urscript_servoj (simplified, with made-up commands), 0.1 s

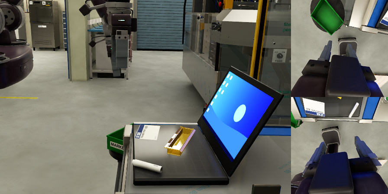R joints 10 24 -7 116 0 46 -10, 420 -254 1076, 0 0 -100, 0 -100 0, 94. L joints 0 27 24 99 6 24 -18, 471 181 954, 12 -4 -99, -22 -98 2, 48. Torso joints 754. Camera 311 -1056 1206, 22 94 -28, 98 -22 2
right: servoj([0.1807, 0.4208, -0.1144, 2.0328, 0.0005, 0.8027, -0.1810])
right: rq_move(0)
left: servoj([0.0044, 0.4699, 0.4155, 1.7272, 0.1083, 0.4116, -0.3174])
left: rq_move(125)
set_torso([0.754])

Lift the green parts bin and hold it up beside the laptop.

left: servoj([0.0463, 0.4946, 0.6123, 1.6582, 0.4594, 0.2043, -0.8371])
